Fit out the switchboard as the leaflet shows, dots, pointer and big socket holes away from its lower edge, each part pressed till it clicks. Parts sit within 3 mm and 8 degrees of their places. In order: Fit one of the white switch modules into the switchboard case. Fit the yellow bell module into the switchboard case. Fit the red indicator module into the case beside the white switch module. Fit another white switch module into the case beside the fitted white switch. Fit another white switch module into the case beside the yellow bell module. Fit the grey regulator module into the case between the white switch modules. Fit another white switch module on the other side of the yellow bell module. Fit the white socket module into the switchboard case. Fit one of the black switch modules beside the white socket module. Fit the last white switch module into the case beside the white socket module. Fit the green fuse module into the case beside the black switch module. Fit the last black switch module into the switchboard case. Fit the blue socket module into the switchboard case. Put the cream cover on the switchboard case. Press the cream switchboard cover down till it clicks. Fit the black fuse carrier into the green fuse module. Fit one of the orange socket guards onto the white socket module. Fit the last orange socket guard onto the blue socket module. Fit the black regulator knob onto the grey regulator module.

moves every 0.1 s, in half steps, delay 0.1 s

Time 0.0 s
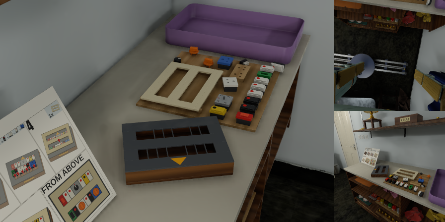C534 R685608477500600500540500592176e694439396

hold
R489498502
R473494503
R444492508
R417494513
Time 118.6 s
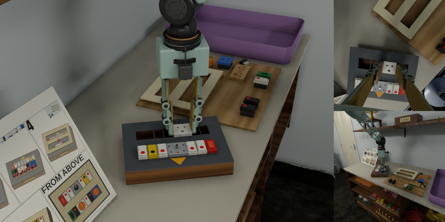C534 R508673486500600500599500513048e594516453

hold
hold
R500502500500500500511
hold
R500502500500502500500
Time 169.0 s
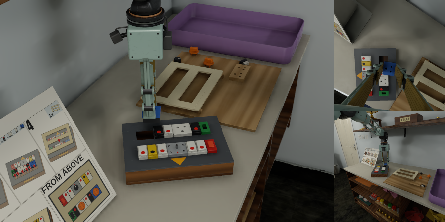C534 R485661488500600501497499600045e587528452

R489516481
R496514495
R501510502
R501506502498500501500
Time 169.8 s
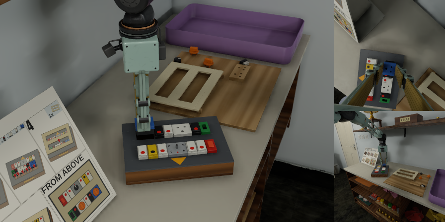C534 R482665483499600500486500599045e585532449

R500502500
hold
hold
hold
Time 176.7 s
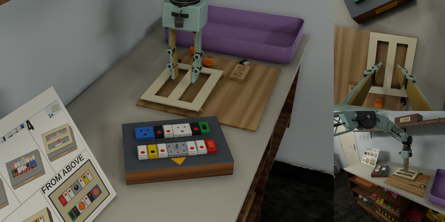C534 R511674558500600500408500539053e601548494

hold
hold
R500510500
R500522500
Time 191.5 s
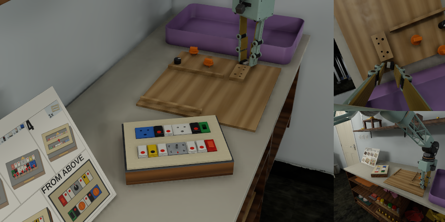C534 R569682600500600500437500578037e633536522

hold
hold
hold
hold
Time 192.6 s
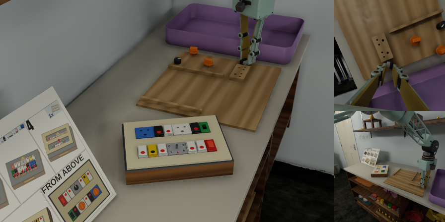C534 R569679599500600500439500579022e633533520

R475472395499560498500
R473482383499568498500
R471492380496572498500
R471500380496572498500
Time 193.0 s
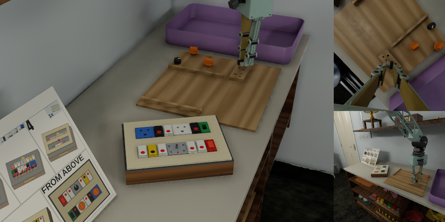C534 R564673579499600502475498597022e630518509

R471504383496572498500
R472508384496572498500
R474512387494570499500
R476518396496564501500
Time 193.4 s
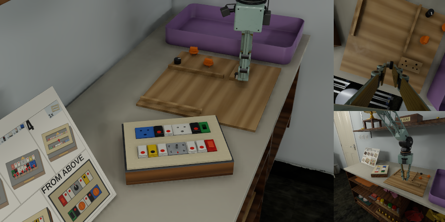C534 R558673554500600502527498596022e624509495

R481520420496550501500
R487522445497534500500
R493522473497516500500
R498520491
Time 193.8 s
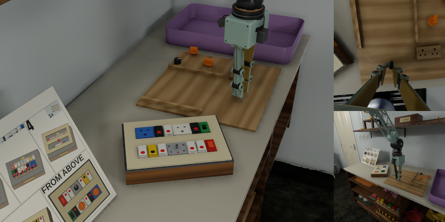C534 R554677537500600501561499580022e618507487

R500514500
R501508502498500501500
hold
hold
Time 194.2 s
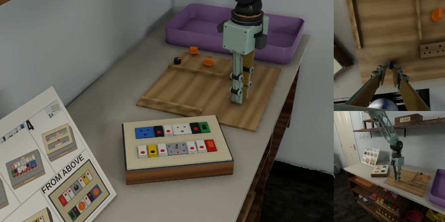C534 R554680536500600500562500578022e617509488

R500500500
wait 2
R500502500
R498504501
R498506501
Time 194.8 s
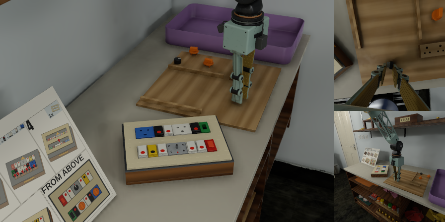C534 R554681536500600500562500578022e617509488

R500506500
R500506500
R500506500
R500506500
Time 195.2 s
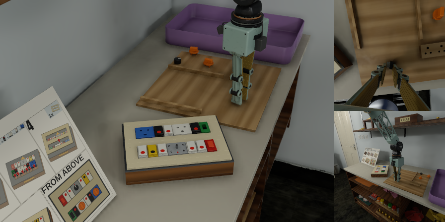C534 R554682536500600500562500578022e617510488

hold
R500500500
hold
hold
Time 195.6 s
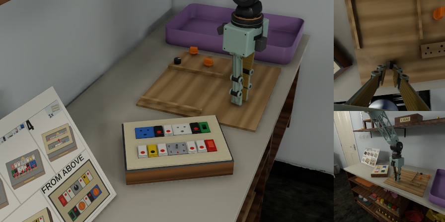C534 R554682536500600500562500578022e617510488

hold
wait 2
R500500500500500500520
hold
hold
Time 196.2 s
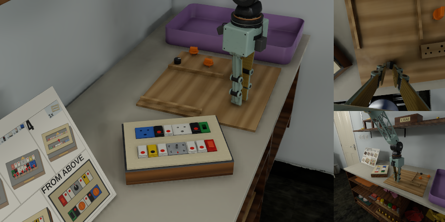C534 R554682536500600500562500578029e617510488

hold
hold
R500498500
R500494500500502500500
R500482500497506500500
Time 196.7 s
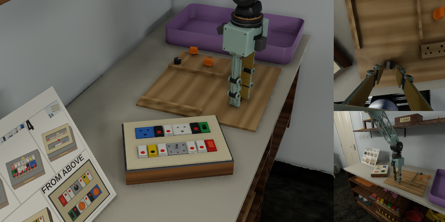C534 R554682536500600500562500578043e617510488

R500474503494512499500
R499470506486526498500
R499472508478540497500
R497476510472552496500
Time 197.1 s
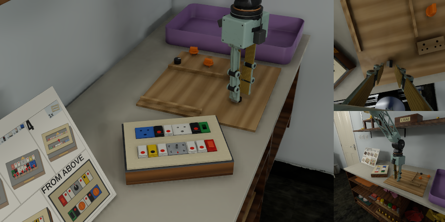C534 R554677537501600494573504569043e619509489

R497480510468558497500
R500488510463562497500
R501492512462562498500
R501492512460560500500
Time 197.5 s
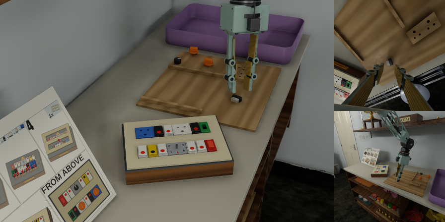C534 R554673539497596473594512531043e622515498

R502494509458560501500
R503496510455560503500
R504500509454558504500
R503502510452556506500
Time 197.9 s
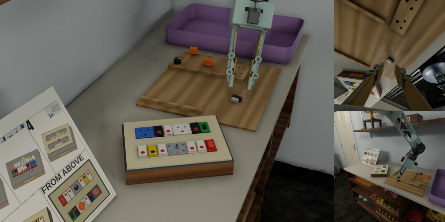C534 R554671541482586452598513486043e629523511

R505504506452554506500
R505506506453552507500
R505508506459546508500
R504512505469534508500
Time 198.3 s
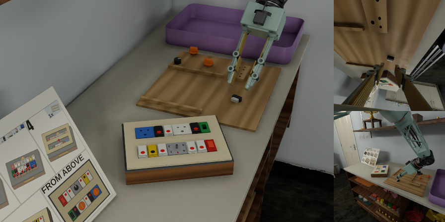C534 R555672542460568439586505449043e638532524

R504514502478522507500
R501516502
R501516502
R500510500
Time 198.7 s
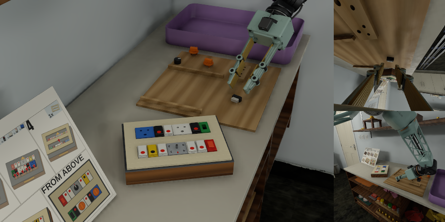C534 R555675543450559437578500438043e643538530

R500508500
R500504500
hold
hold
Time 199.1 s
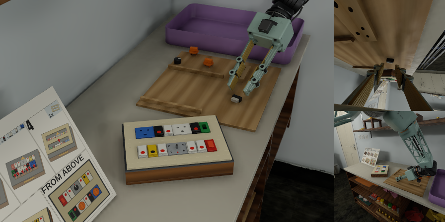C534 R555676543449559437578500438043e643539530

hold
R500502500
hold
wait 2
R500510500
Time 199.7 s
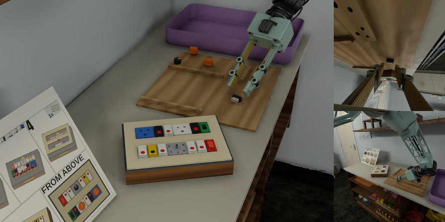C534 R555676543450559437578500438043e642539530

R500520500
R500528500
R498524501
R498516501
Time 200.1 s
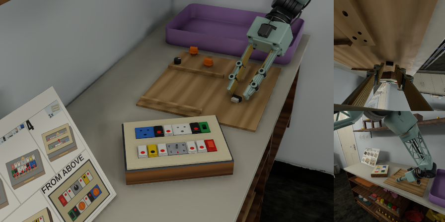C534 R555680543450559437578500438043e642542531

hold
hold
hold
R500500500500500500477
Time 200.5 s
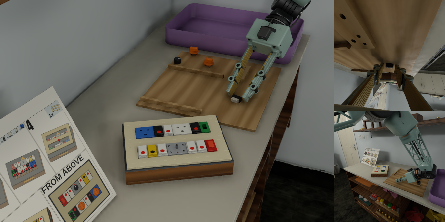C534 R555682543450559437578500438043e642544531

hold
hold
hold
hold
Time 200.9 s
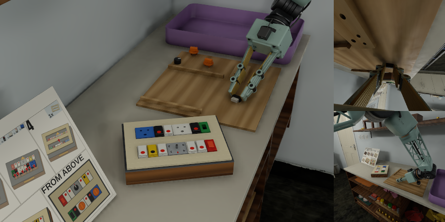C534 R555682543450559437578500438029e642544531

hold
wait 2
R499482496501500502500
R497464492505496506500
R492452479517490520500
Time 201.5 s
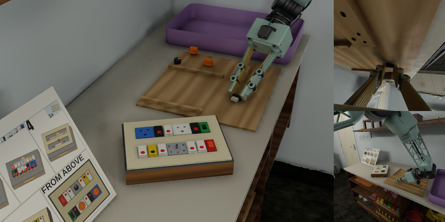C534 R555680542449558437578501438028e642543531

R483456467528482531500
R482466459538476539500
R481472457542474541500
R480478455544474540500
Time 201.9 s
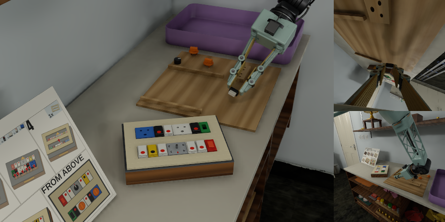C534 R552672535443559443581533452028e642530526

R480480455544474537500
R482484459548474534500
R482484459548474532500
R480486455550472530500
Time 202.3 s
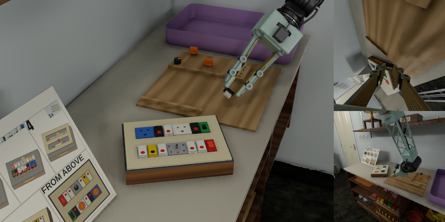C534 R548668527436560452574565483028e641519518

R480488455552472526500
R480490455552472524500
R480490455553472521500
R480490455554470520500
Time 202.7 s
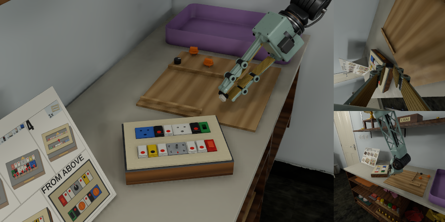C534 R543666517432563462559577524028e637509509

R478492454555468517500
R477492455555468514500
R476492453557466510500
R477494452559464509500
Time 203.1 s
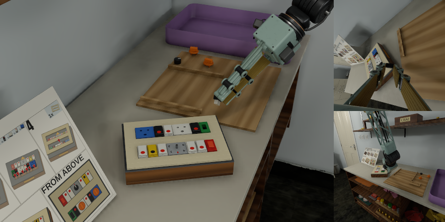C534 R539664508432567472539566564028e633501498

R476494451559462506500
R473496450558460502500
R472496449559458499500
R473500450556458496500
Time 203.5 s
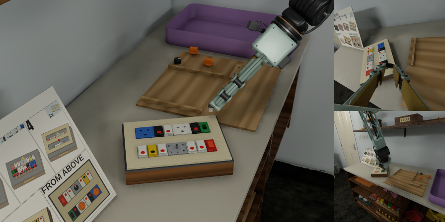C534 R533663498435574483514534593028e628494484

R478504457550462493500
R482508469537470493500
R487512479525480494500
R493516490512490496500
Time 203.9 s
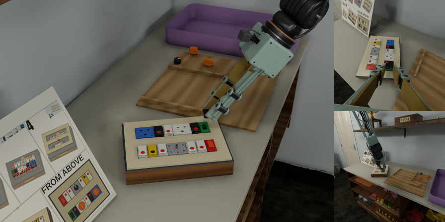C534 R529664490441580491490503599028e622489471

R498516497
R500512500
R500506500498500501500
hold
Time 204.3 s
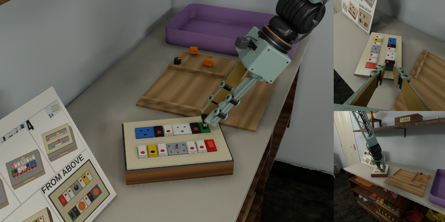C534 R528667489442581493487500599028e620491469

R500502500
hold
hold
hold
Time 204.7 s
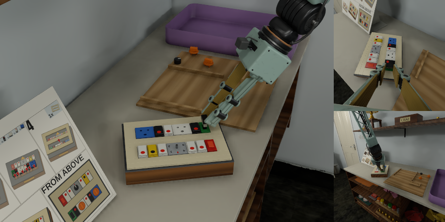C534 R529667489442581492487500599028e619491470

hold
R501506502
R501510502500500503500
R500512500
R500510500
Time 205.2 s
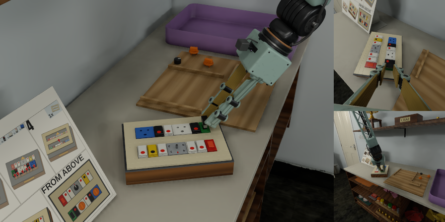C534 R529669489441581492487500599028e619492470

R500508500
R500510500
R500512500
R500512500
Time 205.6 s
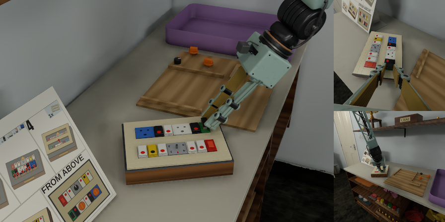C534 R529670489441580492487500599028e618494471

hold
hold
R500500500500500500500
hold
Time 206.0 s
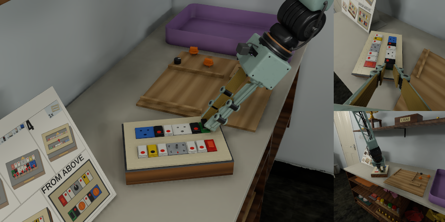C534 R529671489441580492487500599028e618494472

hold
hold
hold
hold
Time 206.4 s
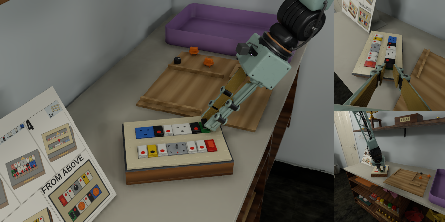C534 R529671489441580492487500599028e618494472

hold
hold
R500500500500500500500
R500500500500500500515
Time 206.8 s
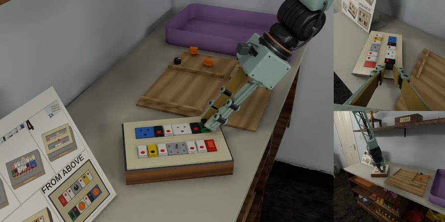C534 R529671489440580492487500599028e618494472

hold
hold
hold
hold
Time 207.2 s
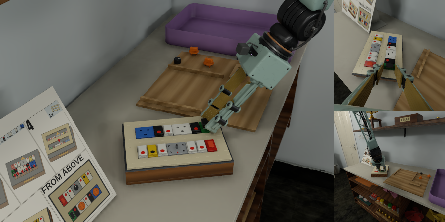C534 R529671489441580492487500599044e618494472

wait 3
R500494500
R500484500502500499500
R499474498
R490468497
R482474496
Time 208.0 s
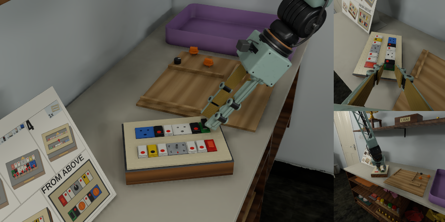C534 R528668489441580492487500599044e619492470

R474484495
R475498496
hold
R496498501
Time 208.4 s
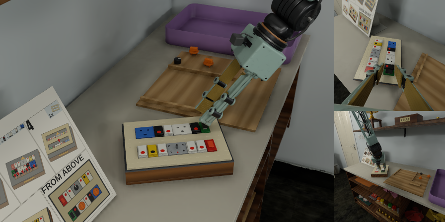C534 R524664488441581492487500599044e619490468

hold
hold
hold
R500500500500500500460
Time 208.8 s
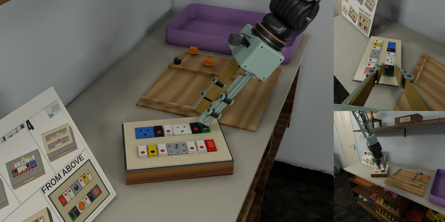C534 R523664488441581492487500599044e619491468

R500500500500500500460
R500500500500500500460
R500500500500500500460
R500500500500500500469
hold
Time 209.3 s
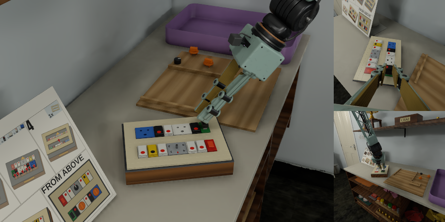C534 R523664488441581492487500599016e619491468

hold
hold
R500502500
R500506500
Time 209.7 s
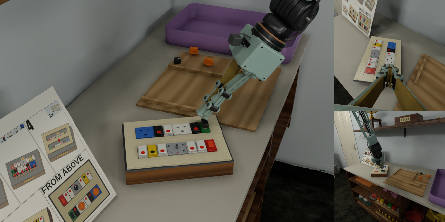C534 R523664488441581492487500599000e619491468

R500510500
R500512500
R500512500
R500510500
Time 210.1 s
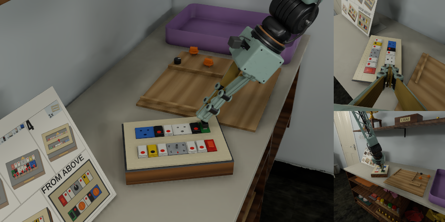C534 R523666488441581492487500599000e618492468

R500510500
R500514500
R500516500
R500518500
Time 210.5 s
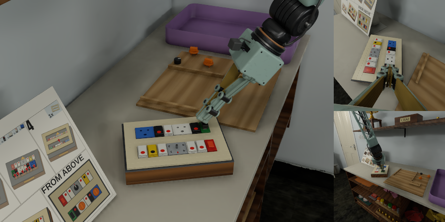C534 R523667488441580492487500599000e617493469

R500520500
R500520500
R500524500
R500528500
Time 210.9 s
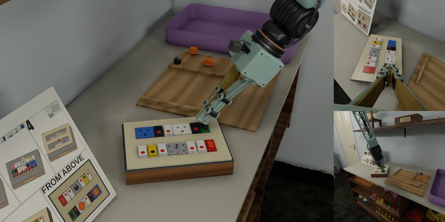C534 R523668488441580492487499599000e617494469

R500532500
R500538500
R498502501499500498500
hold
